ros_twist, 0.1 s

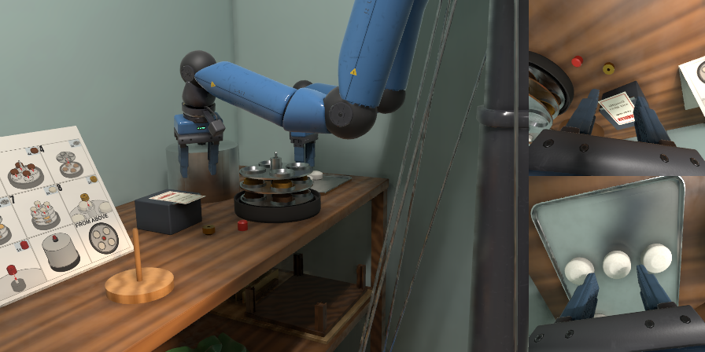R 396 -453 65, 0 0 -100, 26 97 0, 57. L 518 96 164, 17 -22 -96, 81 59 0, 52. Base. Camera 55 1144 398, 28 -94 -22, -96 -28 -4

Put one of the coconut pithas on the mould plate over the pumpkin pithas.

right_twist: {linear: {x: -0.001, y: 0.007, z: -0.116}, angular: {x: 0.00, y: 0.00, z: 0.00}}
right_gripper: {position: 0.057}
left_twist: {linear: {x: 0.000, y: 0.000, z: 0.000}, angular: {x: 0.00, y: 0.00, z: 0.00}}
left_gripper: {position: 0.052}
cmd_vel: {linear: {x: 0.000, y: 0.000}, angular: {z: 0.00}}
